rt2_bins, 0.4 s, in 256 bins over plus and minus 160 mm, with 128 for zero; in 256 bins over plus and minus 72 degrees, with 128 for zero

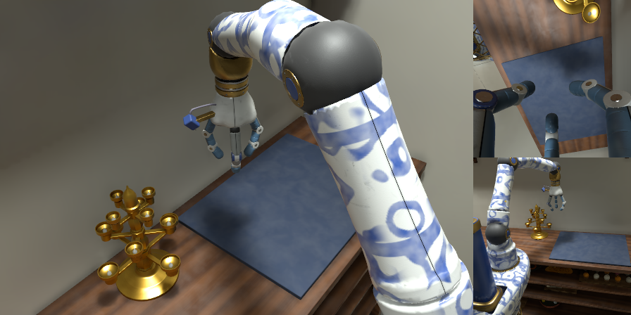R 517 -182 284, 0 0 -100, 71 -71 0, 50, tips 0 -33 146, 28 17 147, -29 16 146. Base. Camera 59 346 802, 52 -61 -60, -77 -63 -3

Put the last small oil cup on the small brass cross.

0 128 100 126 128 128 128 165 128 128 128 128 128 128 128 128 128 128 128 128
